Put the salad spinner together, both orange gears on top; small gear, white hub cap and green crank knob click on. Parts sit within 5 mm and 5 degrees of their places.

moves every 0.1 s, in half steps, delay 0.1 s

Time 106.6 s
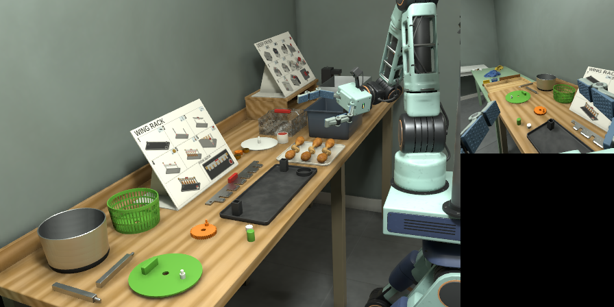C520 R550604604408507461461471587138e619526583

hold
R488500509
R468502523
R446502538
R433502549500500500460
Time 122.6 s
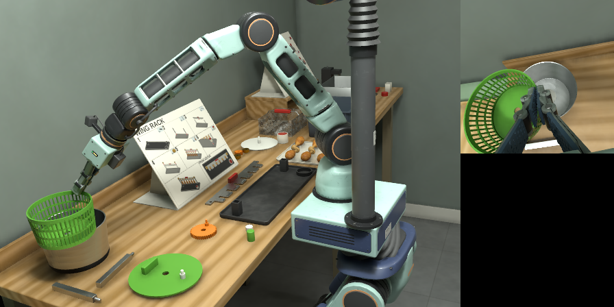C520 R390625544435574520534505594002e513537551

hold
R496502528497498501500
R489506559
R485508586496500502500
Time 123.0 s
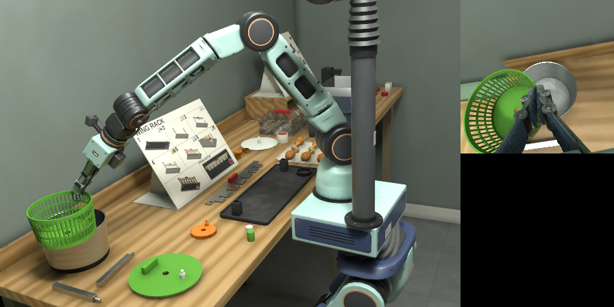C520 R390625546435574520534505594002e513537552

R482512596
R484528581
R488548558501500498500
R493568524505500499500e466526483
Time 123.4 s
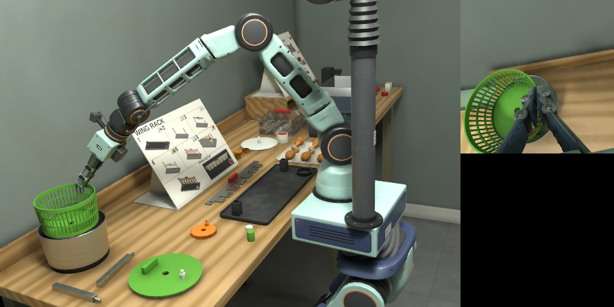C520 R386630567435574518534507594002e509540561

R495580501508500498500e463530456
R497572489508500498500
R500556493505500499500
R502538497503500499500
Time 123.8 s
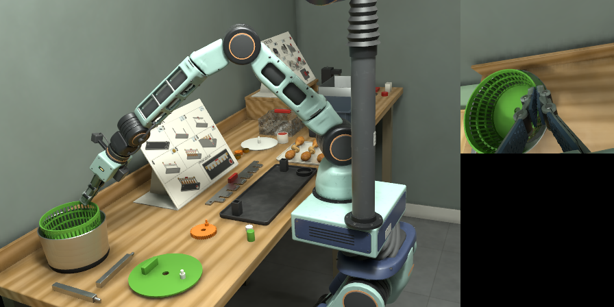C520 R385644568436574522534502594002e503545554

R503526499
R501520498
R501518498
hold
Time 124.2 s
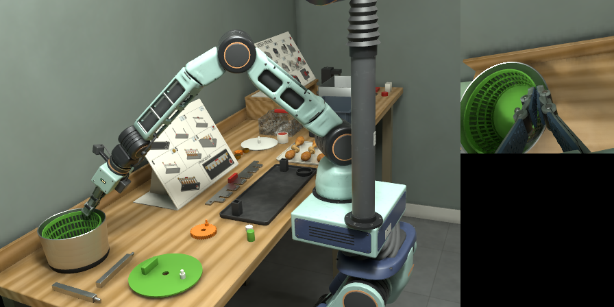C520 R385651567436573523534500594002e500548550

R501504498
hold
hold
R499500497500500500520
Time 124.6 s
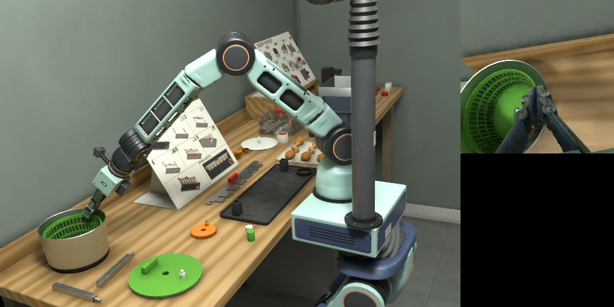C520 R385653567436573523534500594002e499548549

hold
hold
R500502507
hold
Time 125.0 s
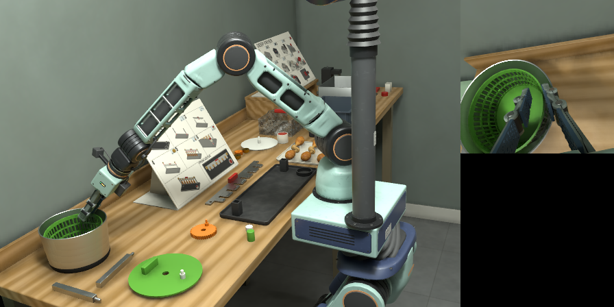C520 R385652566436573523534501594025e499548549

hold
R502502508
R500496500
R497484494
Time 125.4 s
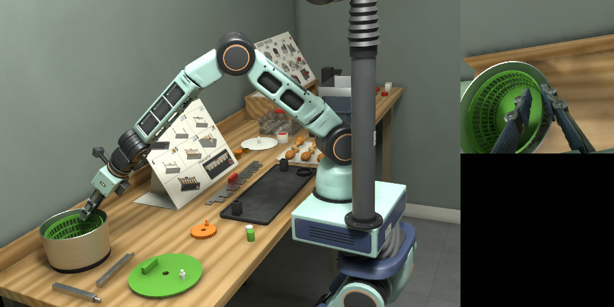C520 R385652566436573523534500594025e499548549

R498468492
R501458491
R503456490
R507458488
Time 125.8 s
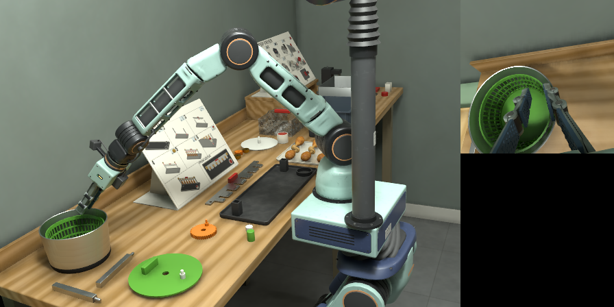C520 R384645564436573523534501594026e502546551

R506476494
hold
R498500499
hold
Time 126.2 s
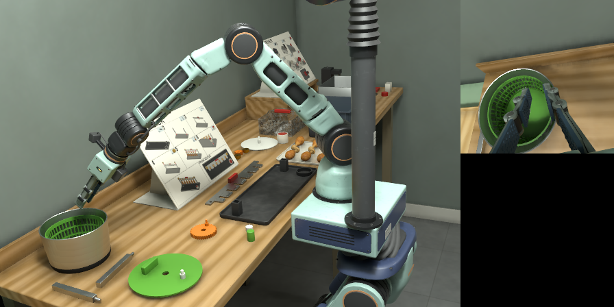C520 R385641563436574523534500594026e504543553

R503496502
R515486518500502500500
R530476536
R548472557502506501500
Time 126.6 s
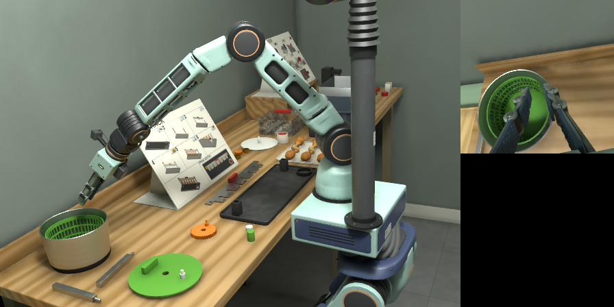C520 R388638565436573523535500594026e506542553

R559474573502508501514
R565478579499508502500
R568482583502508501500
R568486583502508501500
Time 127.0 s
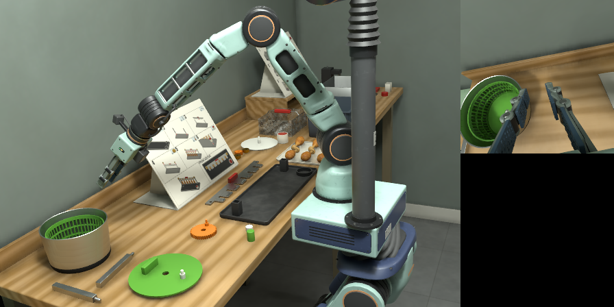C520 R401633582436572527540501592040e516535557

R565486584502508501500
R564488585502510501500
R565492584502510501500
R563494583502510501500
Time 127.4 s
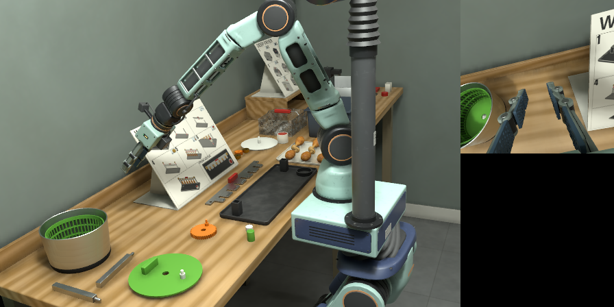C520 R415630600437571532545500589040e527530561

R564494585500510500500
R564496585500510500500
R565498588502510501500
R563500587502508501500
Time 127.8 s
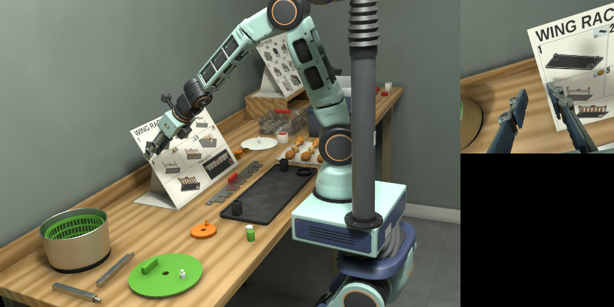C520 R429629619439570537552500586040e534527564

R561500586501510503500
R561502586501510503500
R561504586502510501500
R560504588502510501500
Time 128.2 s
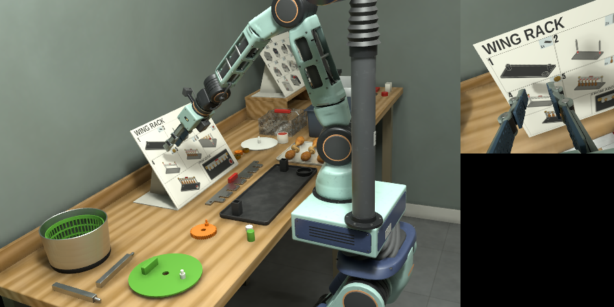C520 R443629638440569541557501582040e538526568

R562508589502510501500
R560510588502510501500
R558510587502512501500
R560510588502512501500
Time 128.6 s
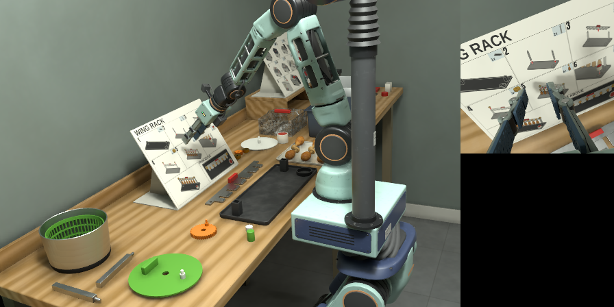C520 R456631658443568546563501577040e538527573

R561512591503510502500
R557514589503510502500
R556516588502512501500
R558520587502512501500
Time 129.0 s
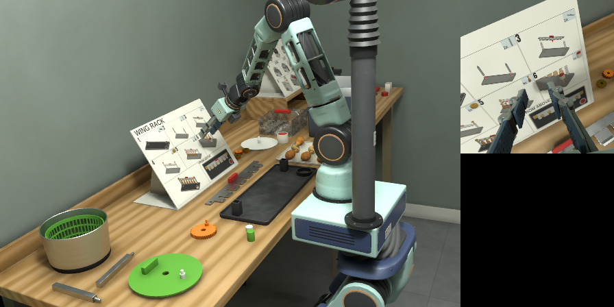C520 R470635680447566553570500571040e534531583

R560520588502512501500
R558522587502512501500
R557524586503512502500
R557526586503512502500
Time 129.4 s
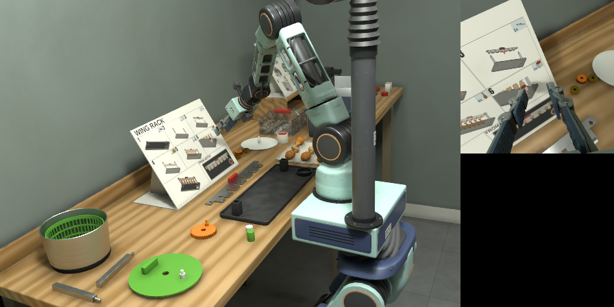C520 R482639697450565557575500566040e531535591

R557526586502512501500
R557528586502512501500
R557530586503512502500
R555532585503512502500
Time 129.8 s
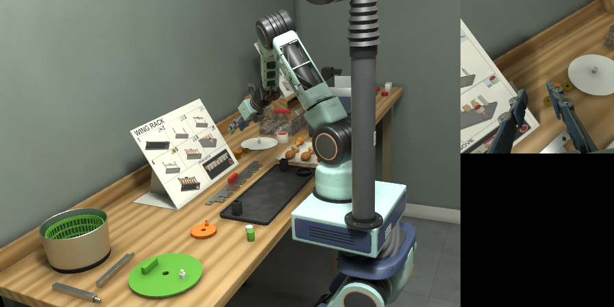C520 R494645716455564562581500559040e529543604

R556534583502512501500
R556536583502514501500
R556536583504514500500
R557536581504514500500e503560555
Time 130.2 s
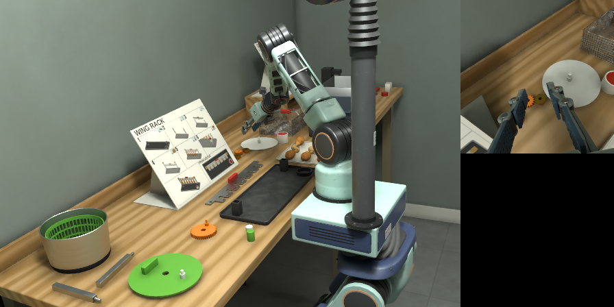C520 R506653735460563567586500551040e529554618

R555536578503514502500
R545532565502512501500
R533522547503508499500
R516510525503504499500
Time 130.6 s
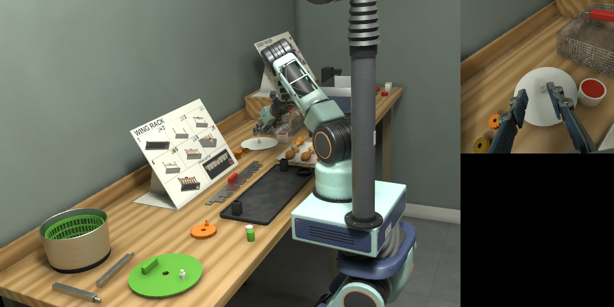C520 R517661751465562571590500544040e532567629

R505502507
hold
hold
R488514514
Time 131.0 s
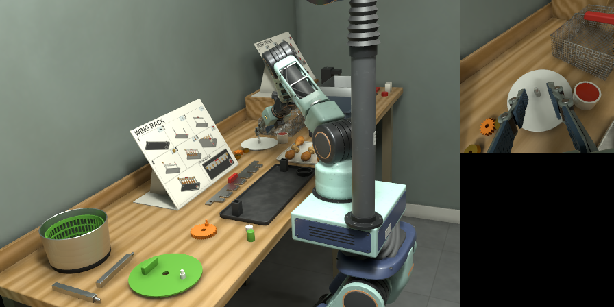C520 R519661752466561572590500543040e533569631

R480530527
R480538527
R485534522
R491530516
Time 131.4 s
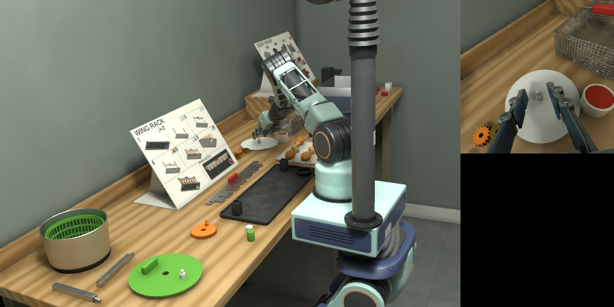C520 R514668758466561571590500543040e532578635

R494526510
R498514503
hold
R500500500
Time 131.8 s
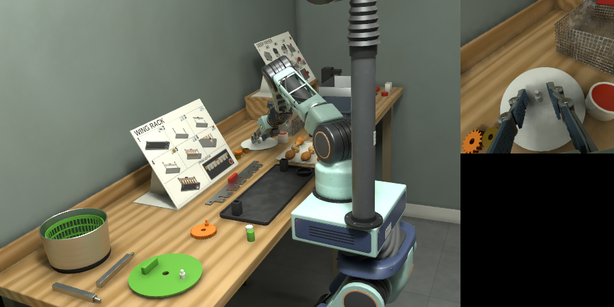C520 R514672759466561572590500543040e532581637

hold
R500500500499500502460
hold
R500500500500500500500
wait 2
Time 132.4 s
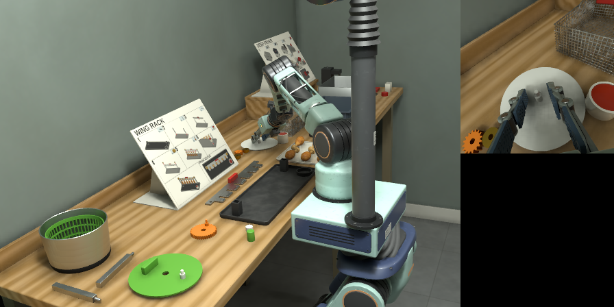C520 R514672759466561571590500543040e532581637

hold
hold
hold
hold
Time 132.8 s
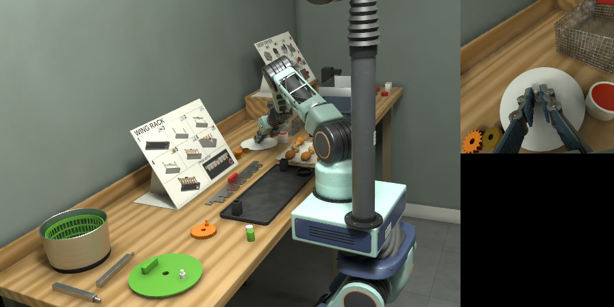C520 R514672759466561571590500543013e532581637

hold
R499496502
R494476503
R486450504
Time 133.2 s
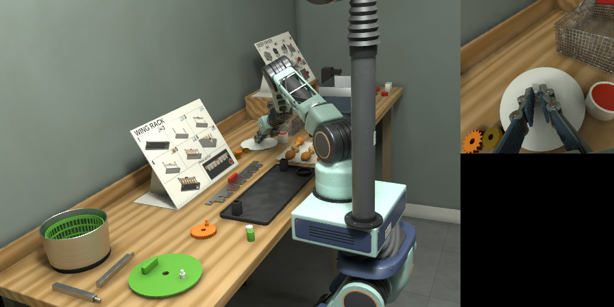C520 R514671759466561571590500543013e532580636

R484426491500498500500e491456476
R488416472500496500500
R493422445500490500500
R492436422500486500500
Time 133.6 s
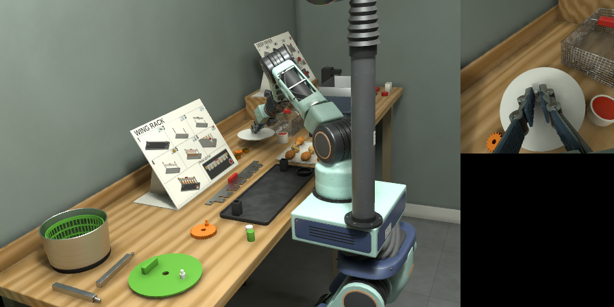C520 R511658757465561571590500544013e531571632

R490448409500484500500
R483454405498482499500
R482458402497482501500e507434439
R481462401497482501500
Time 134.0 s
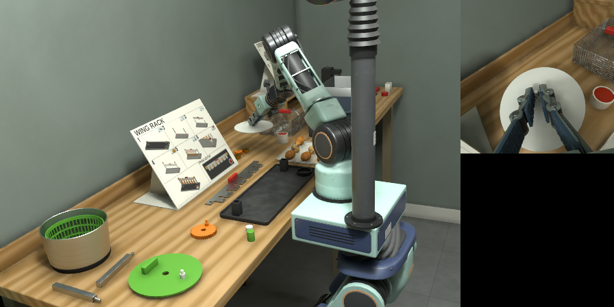C520 R509645738457561567584500554013e533554619

R476466401500482500500
R474466402500480500500
R471468402498480499500
R469472401498480499500
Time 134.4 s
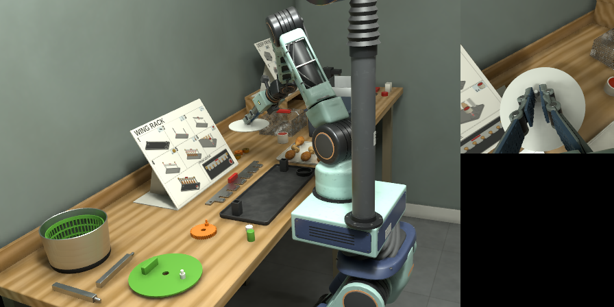C520 R504637716449560561576500564013e536541605

R465474401499480502500
R465474401499480502500
R460476401500478500500
R457480402498478499500
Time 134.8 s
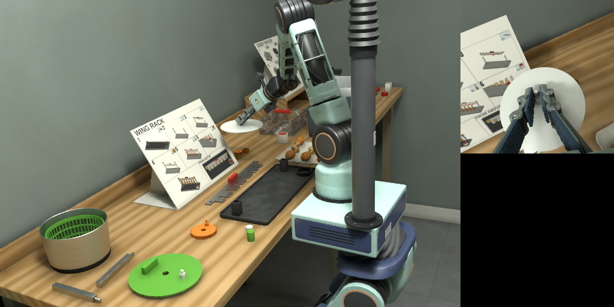C520 R497631695441560553567500574013e542532591

R454482404498478499500
R454482407500480500500
R451484405500480500500
R448486406500478500500
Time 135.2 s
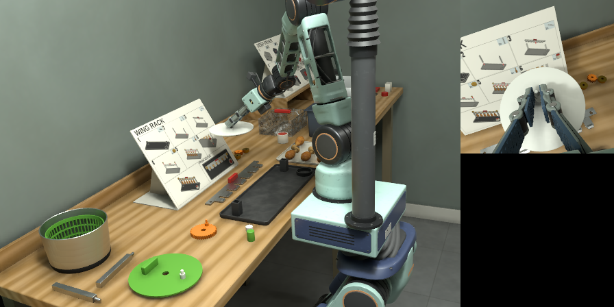C520 R488626674434561544555500584013e548526579

R447488407500478500500
R445492408497478501500
R443494411497480501500
R440494412500480500500
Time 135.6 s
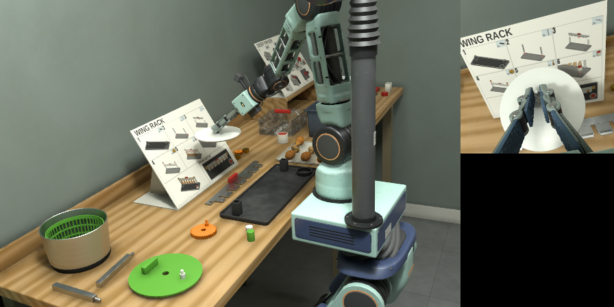C520 R475624651427561531539500592013e555523568

R440496412500478500500
R439498414500478500500
R435500416499480502500
R432502417499480502500
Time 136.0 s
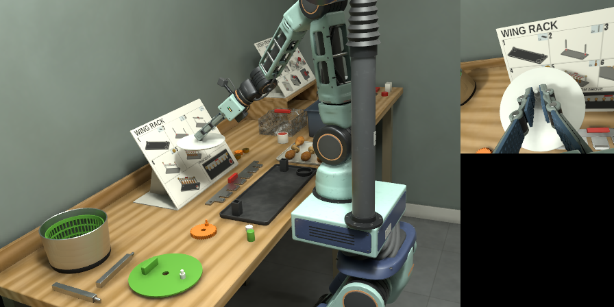C520 R463623634424561521526499596013e556523565

R431504419500480500500
R431506423500480500500
R429508422500480500500
R428510421499480502500
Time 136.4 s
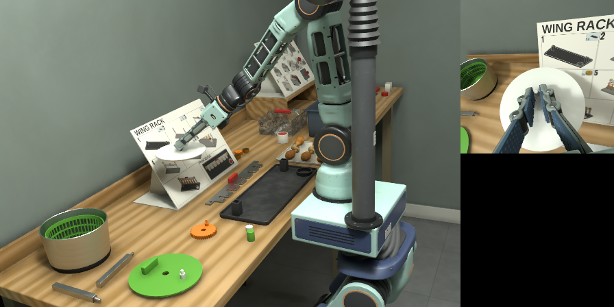C520 R448624616421561510512499599013e552523565

R427512423499480502500
R427512426499480502500
R427514426500480500500
R429516427502482501500
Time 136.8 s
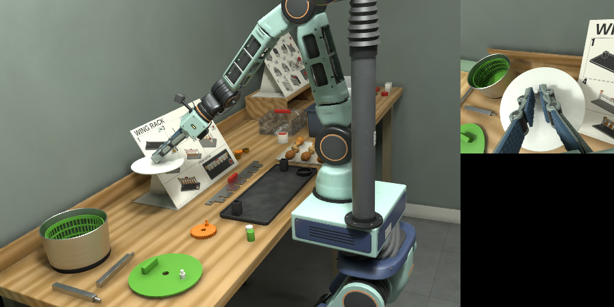C520 R432627598421561497497500600013e543525568

R426518428501482503500
R426520428499482502500
R429522427500482500500
R432522426500484500500e440524496
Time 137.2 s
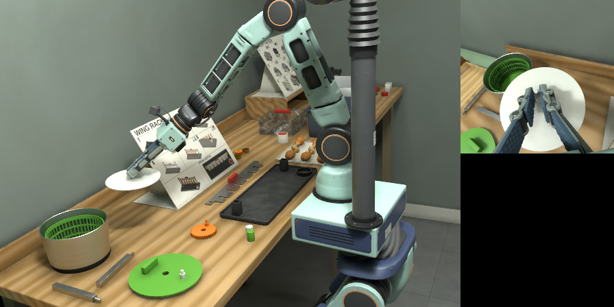C520 R415631582422561486482500598013e531529570

R433522424499484502500
R436522426499484502500
R448518438500486500500
R463514456500490500500
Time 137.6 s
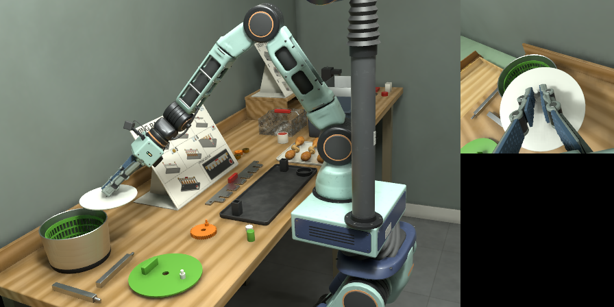C520 R401636565424561476470500595013e517535569

R482506476
hold
hold
hold
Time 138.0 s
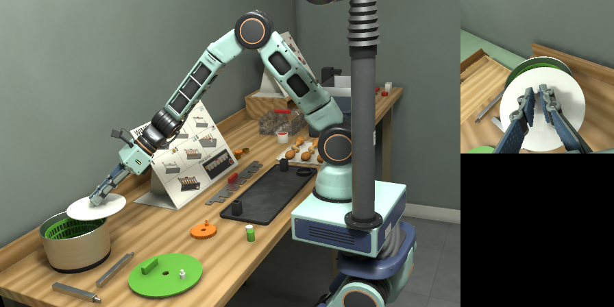C520 R395638558425561473466500594013e513538569

hold
hold
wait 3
R479504492
R454512483
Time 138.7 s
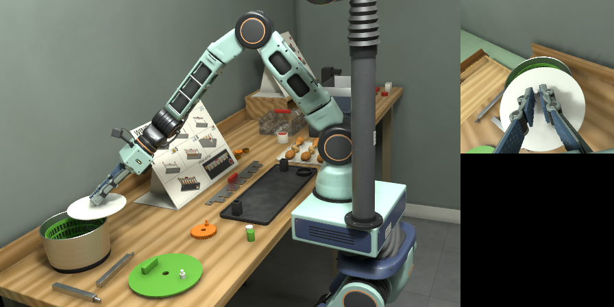C520 R395638559425561473466500594013e513538569

R434520474501500498500
R428522472
R446526481
R472530488
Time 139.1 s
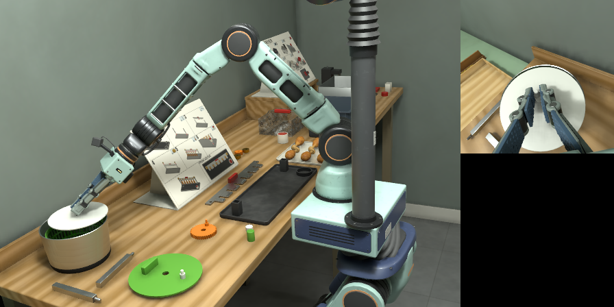C520 R381644553426562473465500594013e501547568

R490528497
R497526501
R500522500
R502516501
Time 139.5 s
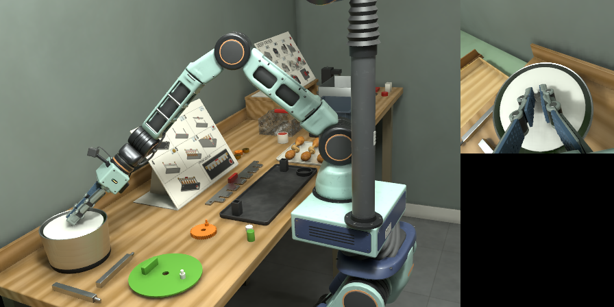C520 R379649552426561473466500594013e499549568

R502510501
hold
hold
R500504500501500498519
hold
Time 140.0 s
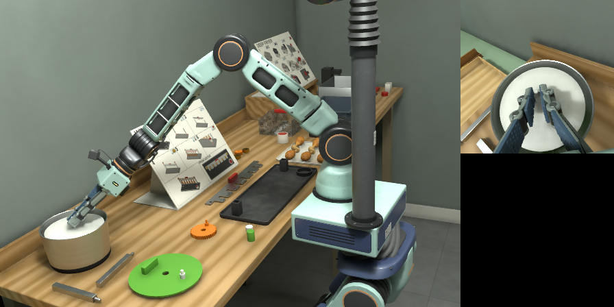C520 R379650552426561473466500594013e498550568

hold
hold
hold
hold
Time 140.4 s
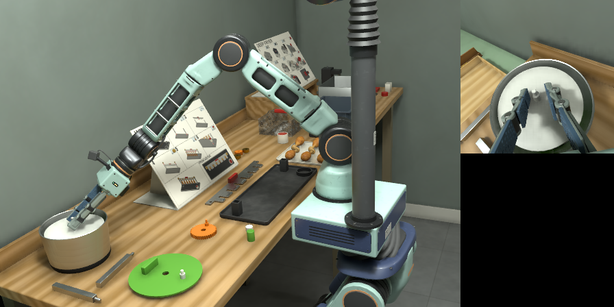C520 R379651552426562473466500594032e497551568

R500484500
R500460500
R502450501
R503456499
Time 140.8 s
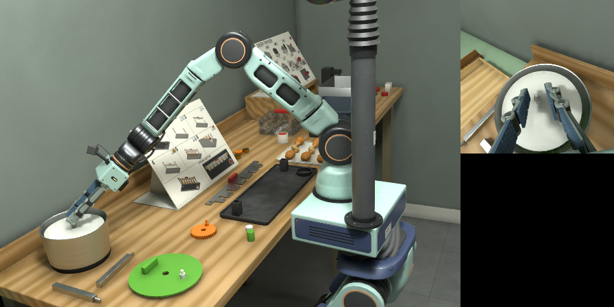C520 R379645552426562473466500594032e499549568

R516468493500496500500
R538476483500490500500
R564482477500484500506
R584482470501478498500
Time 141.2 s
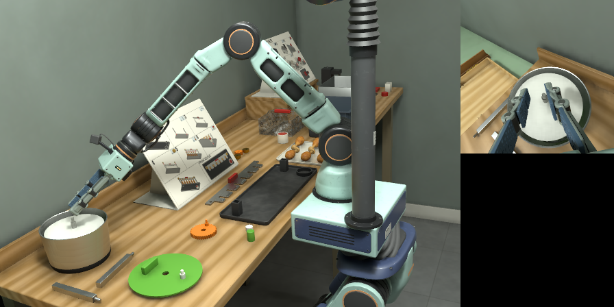C520 R385639550427562470461500592032e505544568

R597482468501474498500
R602486467499474497500
R603498469500472496500
R602516471502470497500
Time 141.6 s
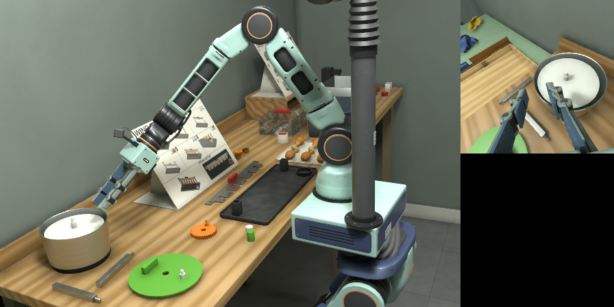C520 R406635543434563458445499584038e517535568

R592538472501470498500
R582560473499470497500
R573576473499472497500
R565582475499474497500e457526514
